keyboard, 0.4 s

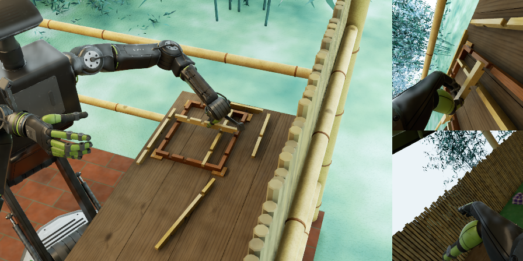R -282 701 809, 96 11 24, 26 -15 -95, 96, tips 15 -12 123, 21 106 124, 4 106 125, -13 107 122, -28 104 102. L 26 1162 1349, -44 87 21, -43 0 -90, 6, tips 16 -37 124, 23 -59 125, 6 -58 125, -9 -40 60, -18 -35 60. Base. Camera 1998, -2 66 75, 100 3 0

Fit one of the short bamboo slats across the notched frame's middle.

L> f14 x6
